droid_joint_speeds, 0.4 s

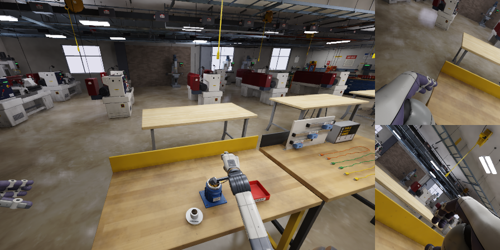R joints 2 16 32 106 -6 -35 11, 533 -591 1133, 52 -50 -69, 61 -35 71, 36, tips 15 21 125, 24 72 125, 6 72 125, -10 40 66, -22 40 59. L joints 43 18 -3 107 48 -92 60, 612 144 1314, 9 -81 -58, -97 -20 14, 96, tips 15 12 123, 21 -106 124, 4 -106 125, -13 -107 122, -28 -104 102. Torso joints 897. Base. Camera 126 -53 1644, 75 -53 -40, -57 -82 0

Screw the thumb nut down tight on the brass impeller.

[-0.01, 0.01, -0.02, 0.00, 0.63, -0.36, -0.58, 0.62, 0.000, 0.000, 0.000, 0.000, 0.000, 0.000, 0.000, 0.000, 0.000, 0.000, 0.000, 0.000, 0.000, 0.000, 0.000, 0.00, 0.00, 0.00, 0.00, 0.00, 0.00, 0.00, 0.00, 0.000, 0.000, 0.000, 0.000, 0.000, 0.000, 0.000, 0.000, 0.000, 0.000, 0.000, 0.000, 0.000, 0.000, 0.000, 0.000, 0.000, 0.000, 0.000]
